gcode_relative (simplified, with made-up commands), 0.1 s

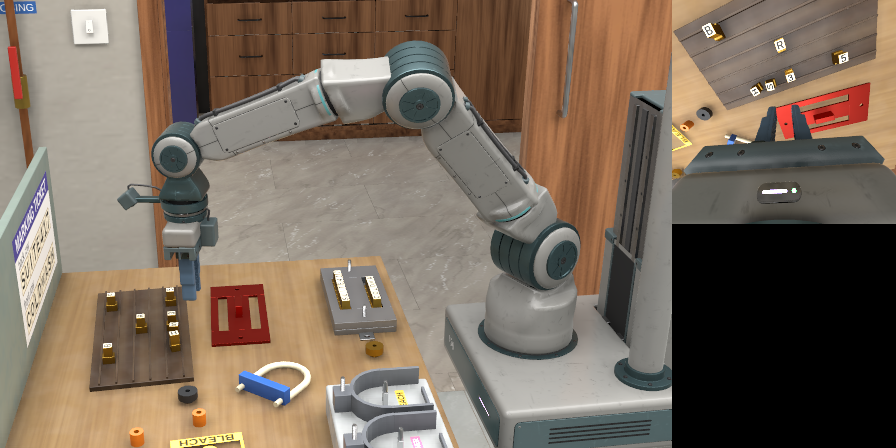R 612 8 90, -1 -1 -100, -21 -98 1, 21. Base. Camera 578 1313 737, -13 -91 -39, -99 14 0

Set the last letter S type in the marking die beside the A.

G91 G1 X7.6 Y2.7 Z-6.5 A0.4 B-0.3 C1.2 S21.1
